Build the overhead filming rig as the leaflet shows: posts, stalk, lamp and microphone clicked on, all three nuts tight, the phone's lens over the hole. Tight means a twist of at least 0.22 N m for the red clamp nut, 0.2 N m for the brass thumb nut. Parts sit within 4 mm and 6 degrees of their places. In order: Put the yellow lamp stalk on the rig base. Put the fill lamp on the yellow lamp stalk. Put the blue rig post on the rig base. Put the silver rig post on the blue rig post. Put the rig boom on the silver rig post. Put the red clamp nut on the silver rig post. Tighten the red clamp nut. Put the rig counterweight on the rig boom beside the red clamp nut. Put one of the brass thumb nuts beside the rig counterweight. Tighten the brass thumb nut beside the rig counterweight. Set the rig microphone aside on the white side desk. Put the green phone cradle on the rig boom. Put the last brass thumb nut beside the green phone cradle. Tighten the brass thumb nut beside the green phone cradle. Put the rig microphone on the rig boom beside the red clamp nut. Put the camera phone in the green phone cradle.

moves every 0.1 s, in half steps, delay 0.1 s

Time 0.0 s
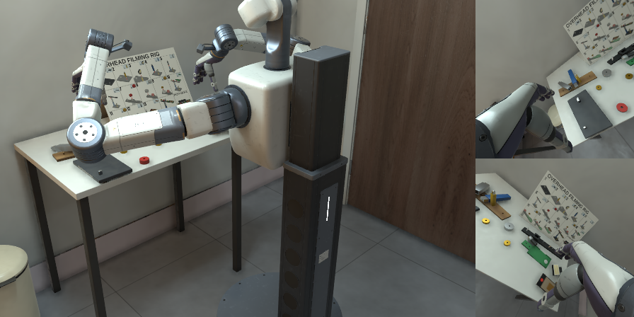C526 R470652709500600500433500575096t515488623i521606624m504606625r487607622l472604602e556624732 L385637636500600500567500425096t515512623i521394624m504394625r487393622l472396602e400637551

hold
R500496500 L500496500
R500486500e500486500 L500486500e500486500
R500472500e500472500 L500472500e500470500
R500458500e500458500 L500458500e500460500
R500448500e500452500 L502448499e500454504
R500442500e498448501 L500444500e500450504
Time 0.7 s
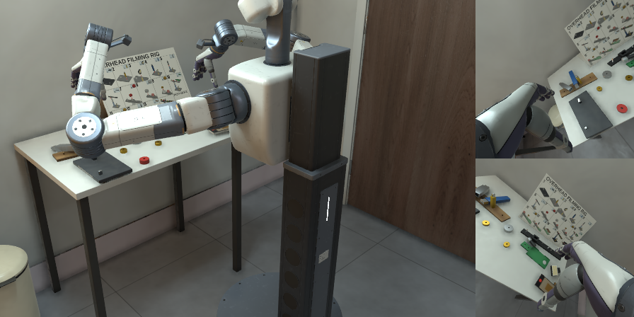C526 R470647709500600500433500575096t515488623i521606624m504606625r487607622l472604602e556619732 L384632636500600500567500425096t515512623i521394624m504394625r487393622l472396602e400632551

R500448500e500448500 L500446500e499448503
R500454500e500454500 L500454500e500454500
R500456500e500456500 L500456500e500456500
R500456500e500456500 L500458500e500456500
R500458500e500458500 L500458500e500456500
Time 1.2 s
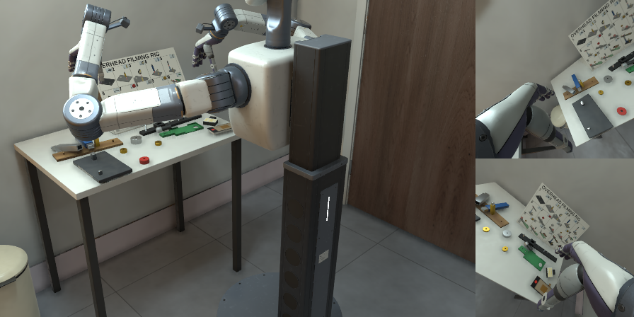C526 R470633709500600500433500575096t515488623i521606624m504606625r487607622l472604602e556607732 L385619636500600500567500425096t515512623i521394624m504394625r487393622l472396602e400620552

R500458500e500458500 L500458500e500458500
R500458500e500458500 L500458500e500458500
R500460500e500458500 L500458500e500458500
R500460500e500458500 L500458500e500458500
R500462500e500460500 L500462500e501458497
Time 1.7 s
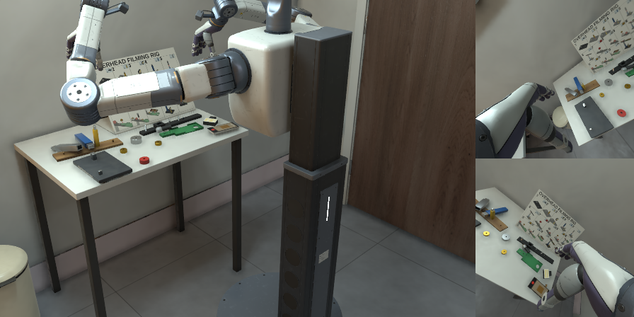C526 R470623709500600500433500575096t515488623i521606624m504606625r487607622l472604602e556596732 L385608636500600500567500425096t515512623i521394624m504394625r487393622l472396602e400609552

R500470500e503464501 L500470500e504460492
R500484500 L500484500e502478495
Le501492497
hold
hold
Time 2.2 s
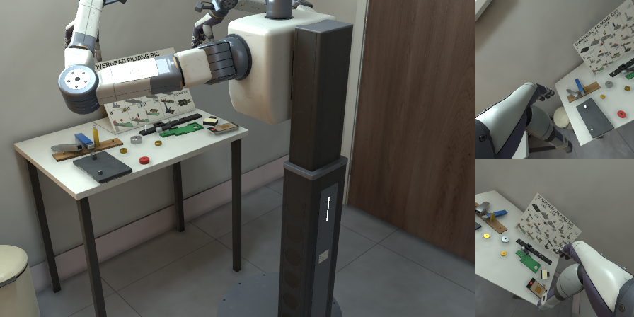C526 R470617709500600500433500575096t515488623i521606624m504606625r487607622l472604602e556589732 L385602636500600500567500425096t515512623i521394624m504394625r487393622l472396602e401602551

hold
hold
B502500500
B512500500
L498500501 B526500500
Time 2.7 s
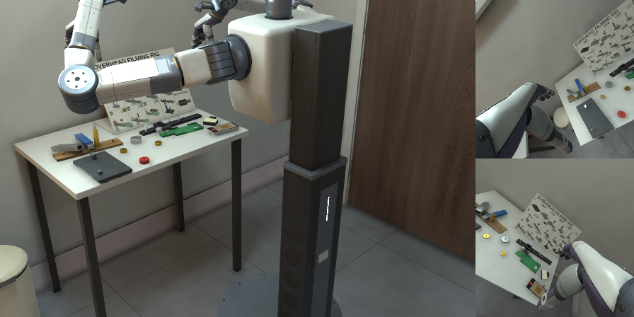C526 R469617709500600500433500575096t515488623i521606624m504606625r487607622l472604602e556589732 L385602636500600500567500425096t515512623i521394624m504394625r487393622l472396602e400602551

B536500500
B533500500
B520500500
B506500502
B498500507
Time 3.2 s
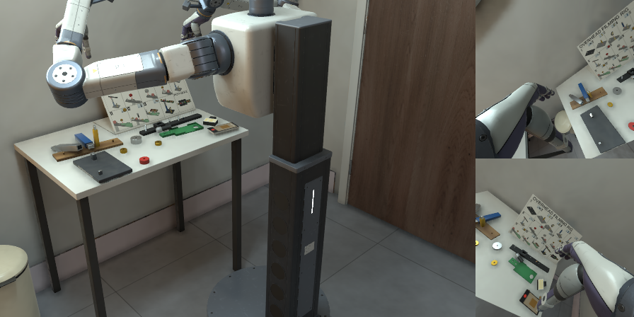C526 R458618722501600499433501575096t515488623i521606624m504606625r487607622l472604602e546589743 L373603649501600499567499425096t515512623i521394624m504394625r487393622l472396602e391602561

B497500513
B499500519
B501500525
B501500531
B500500536
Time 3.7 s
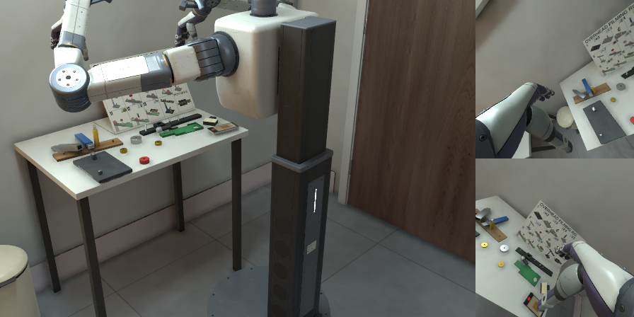C526 R452617716500600500429500570096t515488623i521606624m504606625r487607622l472604602e539589744 L373602637500600500571500430096t515512623i521394624m504394625r487393622l472396602e394602554

B500500542
B500500547
B500500553
B500500557
B500500561
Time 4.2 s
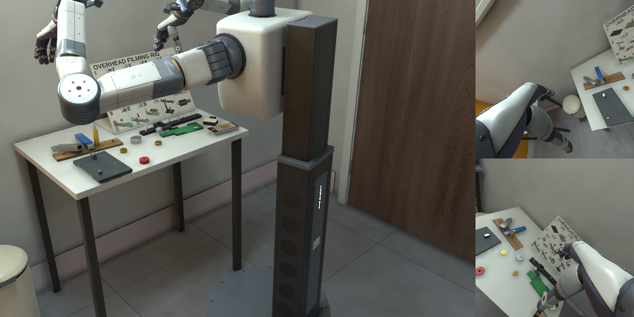C526 R435617701500600500418500557096t515488623i521606624m504606625r487607622l472604602e517589744 L370602610500600500582500443096t515512623i521394624m504394625r487393622l472396602e405602533

B500500566
B500500571
B500500574
B500500578
B500500580
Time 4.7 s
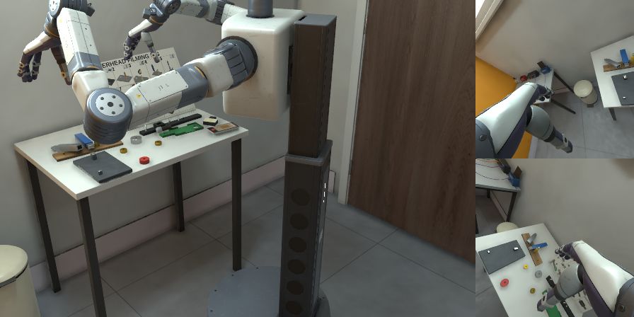C526 R415617675500600500406500534096t515488623i521606624m504606625r487607622l472604602e484589737 L375602570500600500594500466096t515512623i521394624m504394625r487393622l472396602e427602505

B500500582
B500500584
B500500585
B500500587
B500500589
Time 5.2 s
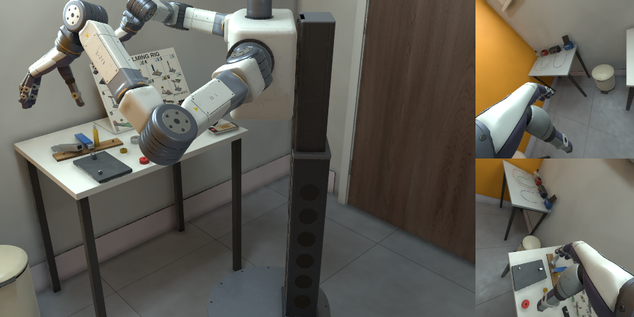C526 R400617637500600500400500503096t515488623i521606624m504606625r487607622l472604602e447589718 L394602526500600500600500496096t515512623i521394624m504394625r487393622l472396602e462602480

B500500588
B500500586
B500500586
B500500585
B500500584
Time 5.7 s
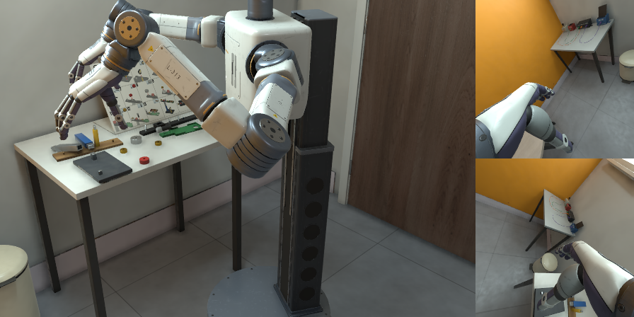C526 R397617595500600500404500471096t515488623i521606624m504606625r487607622l472604602e415589687 L427602487500600500596500529096t515512623i521394624m504394625r487393622l472396602e507602466

B500500582
B500500580
B500500577
B500500574
B500500569
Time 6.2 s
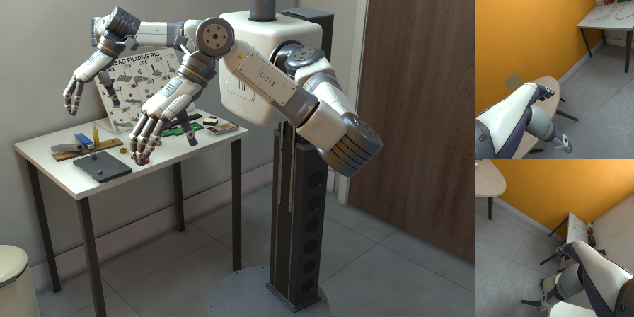C526 R406617558500600500417500444096t515488623i521606624m504606625r487607622l472604602e397589650 L467602463500600500583500556096t515512623i521394624m504394625r487393622l472396602e550602467

B500500565
B500500561
B500500558
B500500553
B500500548
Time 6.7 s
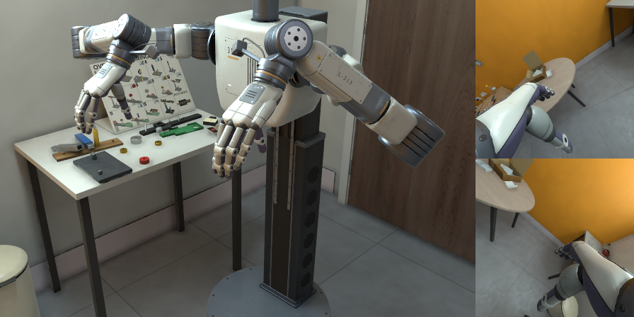C526 R421617531500600500432500427096t515488623i521606624m504606625r487607622l472604602e390589618 L501602453500600500568500573096t515512623i521394624m504394625r487393622l472396602e583602476

B500500542
B500500536
B500500530
B500500525
B500500519
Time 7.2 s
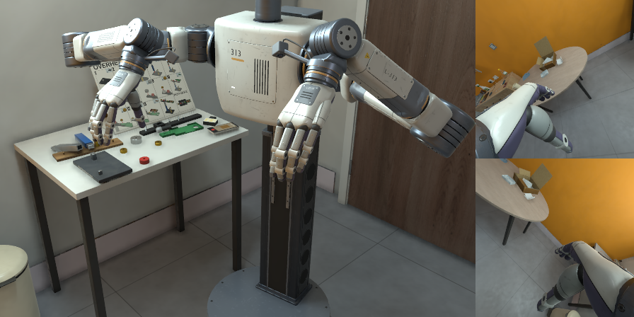C526 R433617517500600500443500418096t515488623i521606624m504606625r487607622l472604602e390589598 L523602451500600500557500582096t515512623i521394624m504394625r487393622l472396602e602602486

B500500513
hold
hold
hold
hold
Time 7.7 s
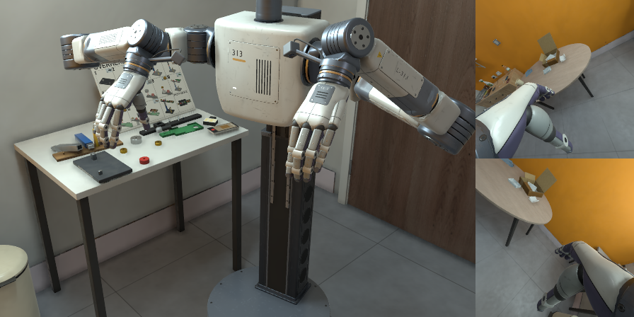C526 R435617515500600500445500416096t515488623i521606624m504606625r487607622l472604602e391589592 L528602451500600500555500584096t515512623i521394624m504394625r487393622l472396602e607602489

hold
hold
Re500518496
Re506540487
Re511558479
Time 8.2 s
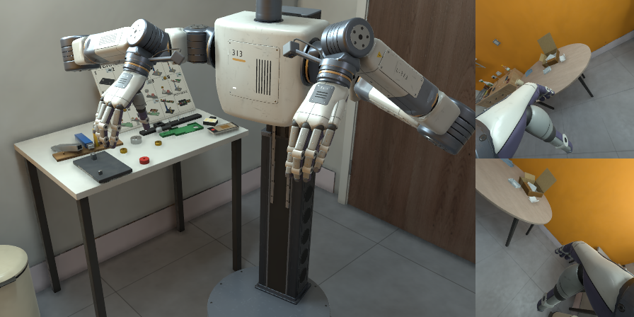C526 R435617515500600500445500416096t515488623i521606624m504606625r487607622l472604602e391590592 L528602451500600500555500584096t515512623i521394624m504394625r487393622l472396602e606602489

Re513566478
Re516566479
Re520562478
Re515542484
hold
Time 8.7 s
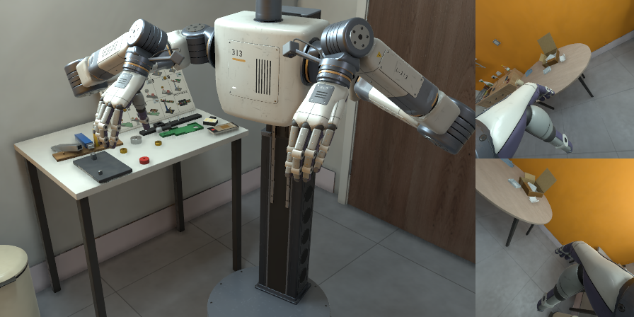C526 R435617515500600500445500416096t515488623i521606624m504606625r487607622l472604602e394605587 L528602451500600500555500584096t515512623i521394624m504394625r487393622l472396602e606602489

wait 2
Rr500499500
Ri501500500m501500500r500482501l500495503
Ri502500500r501452490l503467506
Rm502500500r502437461l507440489
Ri502500500r502455449l507442460
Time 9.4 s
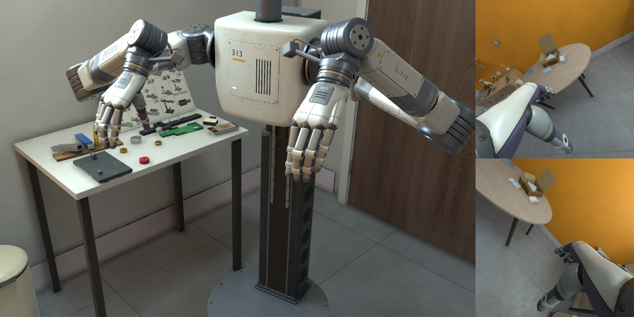C526 R435617515500600500445500416096t515488623i522605624m505606625r488585622l472595607e395608586 L528602451500600500555500584096t515512623i521394624m504394625r487393622l472396602e606602489

Rl502469454
Rr501498480l501494469
Rl501501491
R501498502t500504501i500494501m500495500r500500495l501501496
R507486519497494491500t500512501i500485501m500488500e487486522
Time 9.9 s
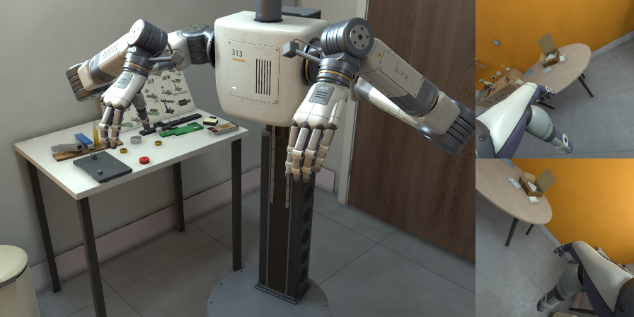C526 R435617515500600500445500416096t515488623i524605624m506606625r490540569l478539562e395608586 L528602451500600500555500584096t515512623i521394624m504394625r487393622l472396602e606602489

R515468541492488479500t500511501i500486501m500488500e472472551
R526448569489482466500t500513500i500489500m500488500e467478572
R533432588488478455500t500512500i500489500m500488500e470492581
R535426600487476454500t500513500i500489500m500488500
R534424603489474457500t500513500i500489500m500488500
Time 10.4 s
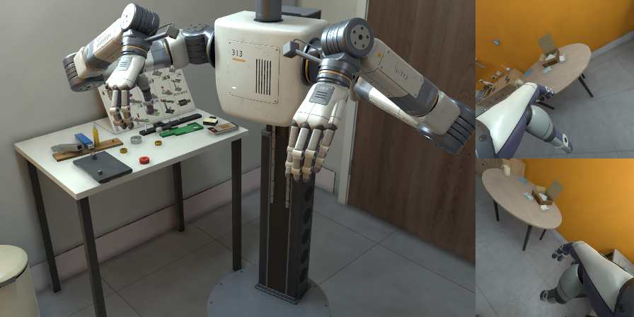C526 R441607526521598495455504411068t515504624i524587626m506589625r490540566l479539560e389604598 L528602452500600500555500584096t515512623i521394624m504394625r487393622l472396602e607602489

R534426605490472461500t500511500i500488500m500488500
R531426606491472463500t500510500i500495500m500488500
R528428609491472465500t500508500i500494500m500495500
R523432613491472465500t500502500m500496500
R519436615491470465500t500503500e505522581
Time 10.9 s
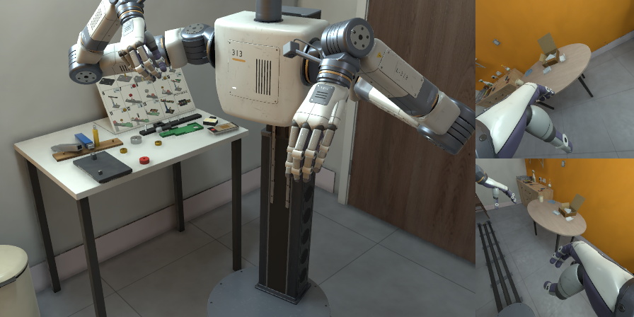C526 R450588552553585494478506403036t515521624i524573626m506572625r490540566l479539560e386605620 L528602451500600500555500584096t515512623i521394624m504394625r487393622l472396602e607602489

R513442617489468466500t500506499i499495499m500495499r500500499l500500499e512536572
R508446621489466466500t500502500i500499500m500499500r501500500l500499500e516550556
R503452623489464466500r500500501e520564525
R498460627489460466500r500500501e522582496
R491468625489456464500i500501500
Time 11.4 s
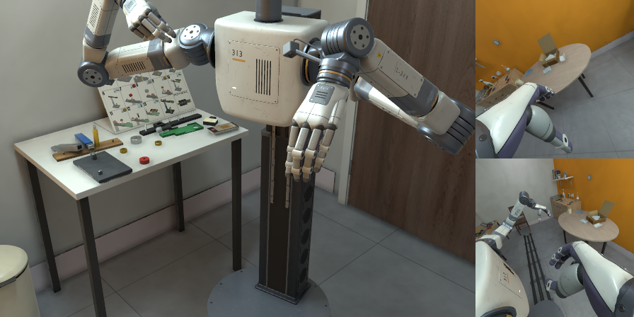C526 R455573583575566503506499400029t515525624i524569626m506569625r490540566l479539560e388614636 L528602452500600500555500584096t515512623i521394624m504394625r487393622l472396602e606602489

R483478628489452464500l500501500
R478488630489450464500
R472500626488448466500
R467510625486444469500e540572459
R460520622483440472500e543566461
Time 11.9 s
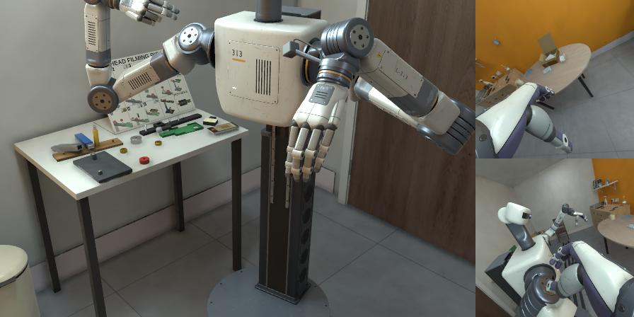C526 R451567615585543529540481410030t515524624i524570626m506570625r490540566l478539560e396635627 L528602451500600500555500584096t515512623i521394624m504394625r487393622l472396602e606602489

R454532619482438475500e547562461
R447542611482438479500e549558459
R445552606481440484500e549552460
R441560599481442488500e548546463
R437570594479442491500e547542466
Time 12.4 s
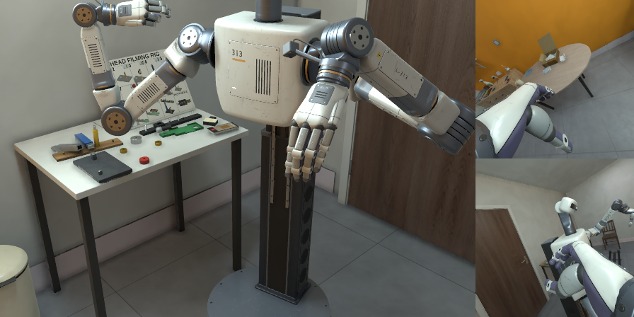C526 R440575645570534563571459443030t515524624i524570626m506570625r490540566l478539560e407649618 L528602451500600500555500584096t515512623i521394624m504394625r487393622l472396602e606602489

R434576586479444495500e544538469
R434582580478448499500e541526444
R433588572478452504500e536514431
R431592562479456506500e534510436
R429596556479460508500e530504438
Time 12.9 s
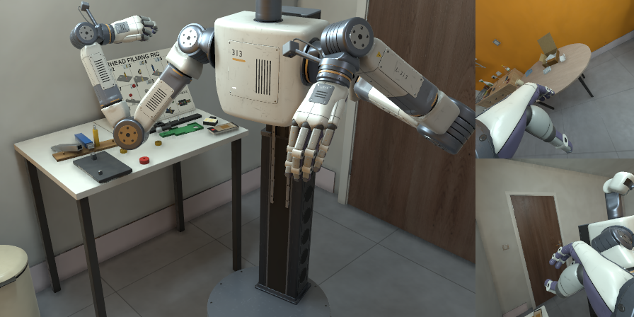C526 R423594668538545581586450487030t515524624i524570626m506570625r490540566l478539560e417657607 L528602452500600500555500584096t515512623i521394624m504394625r487393622l472396602e606602489

R428598552480464509500e526498443
R427604546481466511500e525504463
R427606540481468513500e524512485
R428610535484472514500
R429608533484476514500
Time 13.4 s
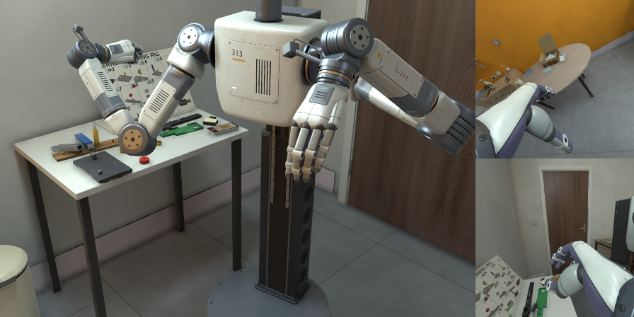C526 R405620681509560579588459521030t515524624i524570626m506570625r490540566l478539560e424658597 L528602451500600500555500584096t515512623i521394624m504394625r487393622l472396602e606602489

R429610528485478516500
R429612522485478518500
R430614517486480520500e523520517
R432614517488482519500e522522524
R433612516488484519500e516516520
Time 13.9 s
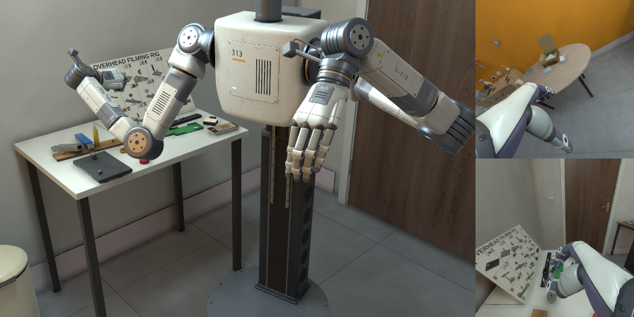C526 R386647687485569571587476542030t515524624i524570626m506570625r490540566l478539560e428662598 L528602451500600500555500584096t515512623i521394624m504394625r487393622l472396602e606602489

R433614514487484522500e510510511
R440602510489486521500
R450588508490488519500
R465560504492492512500
R477538502495494508500
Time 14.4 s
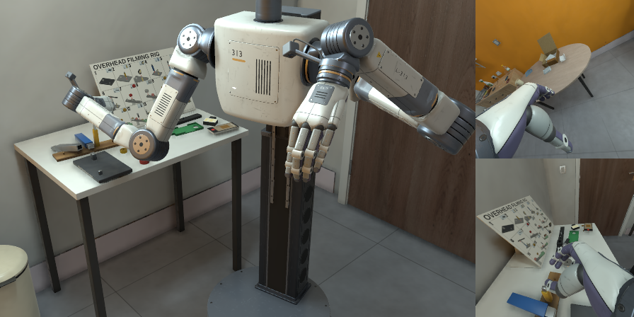C526 R370674691465570562584495554030t515524624i524570626m506570625r490540566l478539560e431664602 L528602451500600500555500584096t515512623i521394624m504394625r487393622l472396602e606602489

R487520500
R496510500
R498502501498500501500
hold
hold
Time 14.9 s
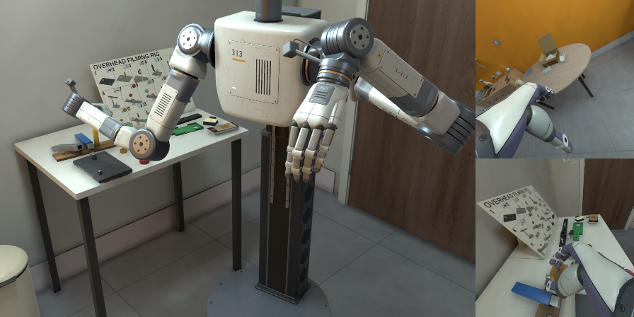C526 R366679691461570559583500556030t515524624i524570626m506570625r490540566l478539560e431665602 L528602451500600500555500584096t515512623i521394624m504394625r487393622l472396602e606602489

hold
R498524505
R493548511
R493560515
R494552513
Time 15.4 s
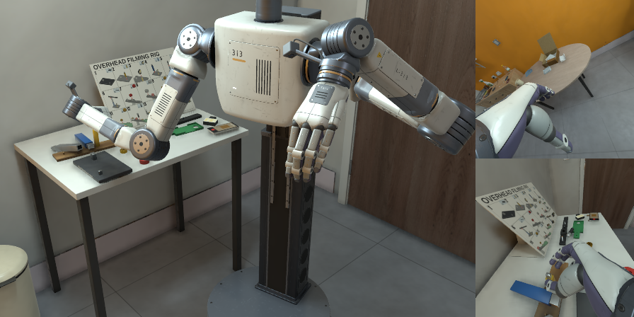C526 R366684692461571559583500556030t515524624i524570626m506570625r490540566l478539560e431665604 L528602451500600500555500584096t515512623i521394624m504394625r487393622l472396602e606602489

R495542510
R495532508
R496520506
hold
hold
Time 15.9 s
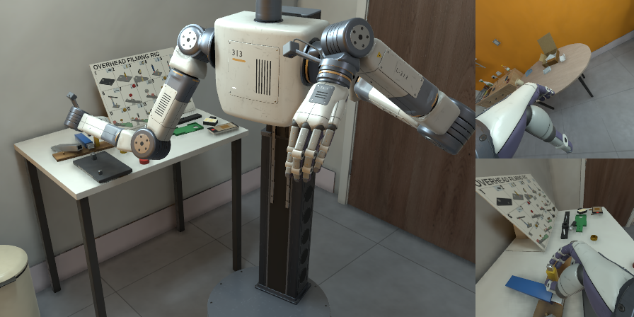C526 R364693694461571559583500556030t515524624i524570626m506570625r490540566l478539560e431666607 L528602451500600500555500584096t515512623i521394624m504394625r487393622l472396602e606602489

Rt500505500i500494500m500495500
hold
Rt500505500i500494500m500495500
Rt500505500i500494500m500495500
Ri500494500m500495500
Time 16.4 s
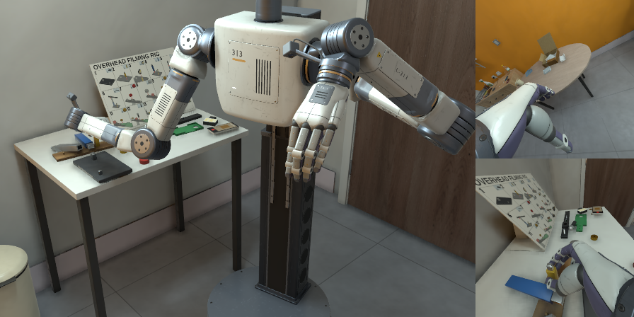C526 R364694694461571559583500556021t515529624i524564626m506565625r490540566l478539560e431666607 L528602451500600500555500584096t515512623i521394624m504394625r487393622l472396602e606602489

Rt500504500i500494500m500495500
Rt500505500i500494500m500495500
Rt499500500i500499500m500495500
Rt500506498i499496498m500498498
Rt501516494i498492496m500494496r500500497l501500498
